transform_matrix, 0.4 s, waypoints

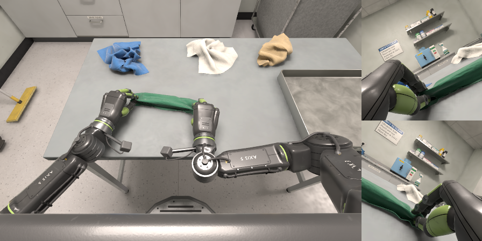R 442 -56 841, 78 1 -63, 63 -12 77, 0, tips 15 38 124, 26 49 125, 7 50 126, -10 42 57, -22 41 52. L 479 164 841, 71 -32 -63, -63 11 -77, 0, tips 16 -40 124, 20 -54 126, 6 -49 125, -10 -42 57, -22 -41 52. Base. Head 0 58. Camera 89 1 1326, 53 0 -85, 0 -100 0
right matrix: 0.063 0.629 0.775 0.442 0.993 -0.117 0.014 -0.056 0.099 0.769 -0.632 0.841; gripper: 0.000; thumb: 0.015 0.038 0.124; index: 0.026 0.049 0.125; middle: 0.007 0.050 0.126; ring: -0.010 0.042 0.057; little: -0.022 0.041 0.052
left matrix: -0.314 -0.628 0.712 0.479 -0.942 0.114 -0.315 0.164 0.116 -0.770 -0.627 0.841; gripper: 0.000; thumb: 0.016 -0.040 0.124; index: 0.020 -0.054 0.126; middle: 0.006 -0.049 0.125; ring: -0.010 -0.042 0.057; little: -0.022 -0.041 0.052
base: 0.000 0.000 0.000
head: -0.002 1.013

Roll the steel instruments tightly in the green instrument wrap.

right matrix: 0.062 0.628 0.776 0.447 0.993 -0.116 0.015 -0.057 0.099 0.770 -0.631 0.846; gripper: 0.027; thumb: 0.015 0.026 0.124; index: 0.024 0.068 0.126; middle: 0.007 0.067 0.125; ring: -0.010 0.040 0.063; little: -0.021 0.039 0.057
left matrix: -0.315 -0.628 0.712 0.484 -0.942 0.115 -0.315 0.163 0.116 -0.770 -0.627 0.846; gripper: 0.027; thumb: 0.015 -0.027 0.124; index: 0.024 -0.067 0.125; middle: 0.007 -0.068 0.125; ring: -0.010 -0.040 0.065; little: -0.022 -0.040 0.059
